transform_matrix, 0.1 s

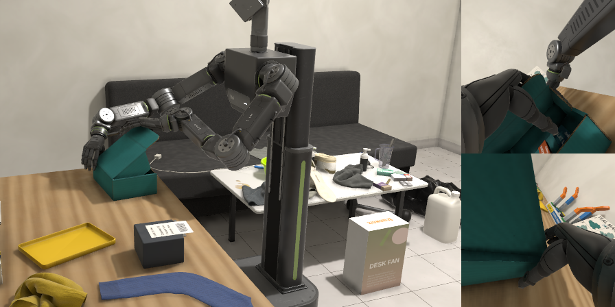R 655 -82 833, 13 23 -97, 47 84 26, 81, tips 13 -11 103, 18 88 105, 3 90 105, -11 90 102, -23 88 86. L 518 -71 937, 61 -22 -77, -72 25 -64, 81, tips 13 11 103, 18 -87 105, 3 -90 105, -10 -90 102, -24 -88 86. Base. Camera 1012 1789 1499, -41 -86 -31, -91 42 3
right matrix: -0.872 0.472 0.129 0.655 0.489 0.842 0.226 -0.082 -0.002 0.260 -0.965 0.833; gripper: 0.081; thumb: 0.013 -0.011 0.103; index: 0.018 0.088 0.105; middle: 0.003 0.090 0.105; ring: -0.011 0.090 0.102; little: -0.023 0.088 0.086
left matrix: -0.333 -0.722 0.606 0.518 -0.943 0.254 -0.215 -0.071 0.001 -0.643 -0.765 0.937; gripper: 0.081; thumb: 0.013 0.011 0.103; index: 0.018 -0.087 0.105; middle: 0.003 -0.090 0.105; ring: -0.010 -0.090 0.102; little: -0.024 -0.088 0.086
base: 0.000 0.000 0.000

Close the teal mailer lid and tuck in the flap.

right matrix: -0.872 0.472 0.128 0.654 0.489 0.842 0.228 -0.081 -0.001 0.261 -0.965 0.833; gripper: 0.080; thumb: 0.013 -0.011 0.104; index: 0.018 0.089 0.105; little: -0.023 0.087 0.086
left matrix: -0.333 -0.722 0.606 0.518 -0.943 0.254 -0.215 -0.071 0.001 -0.643 -0.766 0.937; thumb: 0.013 0.011 0.104; index: 0.018 -0.089 0.105; middle: 0.003 -0.089 0.105
